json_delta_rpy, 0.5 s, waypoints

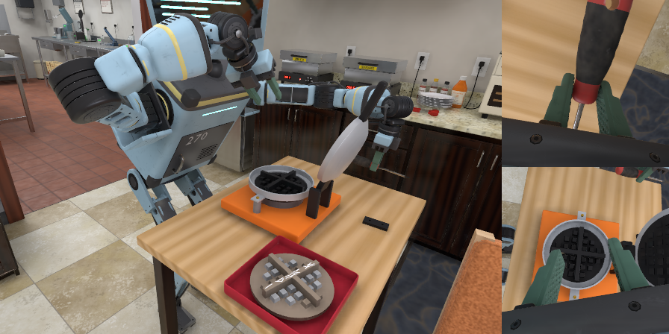R 421 -83 347, 12 65 -75, 90 25 36, 49. L 646 271 100, -9 -4 -99, -7 100 -4, 25. Base. Camera 873 -753 520, -54 73 -42, 79 61 5

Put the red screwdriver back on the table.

{"right": {"position": {"x": 0.1, "y": -0.1, "z": 0.0}}, "left": {"position": {"x": 11.9, "y": 12.9, "z": -69.6}, "rotation": {"roll": 1.9, "pitch": -2.6, "yaw": -3.9}, "grip": 0.01}, "base": {"forward": -0.1, "left": -0.1, "turn_left": 0.0}}
